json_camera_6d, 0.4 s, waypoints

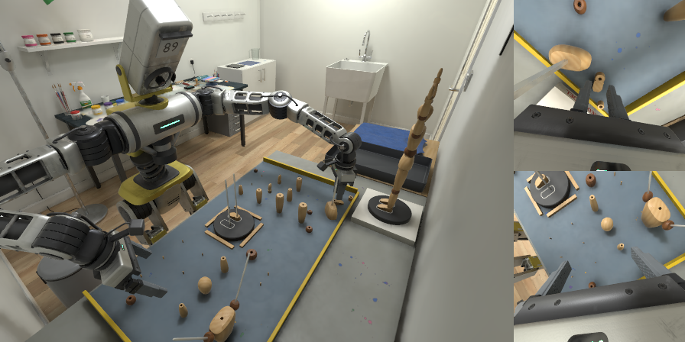R -238 228 568, 42 56 71, 57 45 -69, 110. L 301 83 926, 1 83 55, -1 -55 83, 28. Base. Camera 643, -2 -83 -55
{"right": {"position": [-0.238, 0.228, 0.568], "rotation": [0.706, -0.696, 0.130, 0.567, 0.446, -0.692], "gripper": 0.110}, "left": {"position": [0.301, 0.083, 0.926], "rotation": [-1.000, 0.009, -0.001, -0.006, -0.552, 0.834], "gripper": 0.028}, "base": [0.000, 0.000, 0.000]}

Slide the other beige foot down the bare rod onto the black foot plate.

{"right": {"position": [-0.238, 0.228, 0.568], "rotation": [0.706, -0.696, 0.130, 0.567, 0.447, -0.692], "gripper": 0.110}, "left": {"position": [0.301, 0.113, 0.945], "rotation": [-1.000, 0.019, -0.006, -0.015, -0.551, 0.834], "gripper": 0.028}, "base": [0.000, 0.000, 0.000]}
